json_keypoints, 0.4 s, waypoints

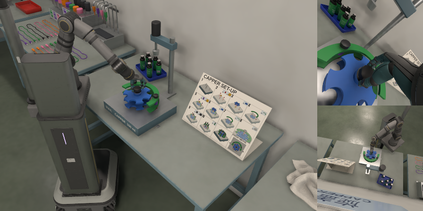R -12 -403 173, 0 0 -100, 50 -87 0, 46, tips 13 10 107, 19 69 107, 5 69 105. Base. Camera -1281 -449 1082, 77 -5 -63, -5 -100 1
{"arm": {"points": [-12.2, -403.2, 292.9, -28.5, -374.3, 172.9, 4.3, -431.3, 172.8], "thumb": [13.4, 10.4, 106.6], "index": [18.7, 68.9, 107.3], "middle": [5.0, 68.5, 104.9]}, "base": [0.0, 0.0, 0.000]}

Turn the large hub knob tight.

{"arm": {"points": [-13.3, -400.8, 294.6, -24.5, -380.4, 174.7, -1.4, -420.6, 174.6], "thumb": [13.9, 28.9, 104.6], "index": [18.7, 66.9, 107.3], "middle": [5.5, 66.8, 104.8]}, "base": [-0.2, 0.0, 0.000]}
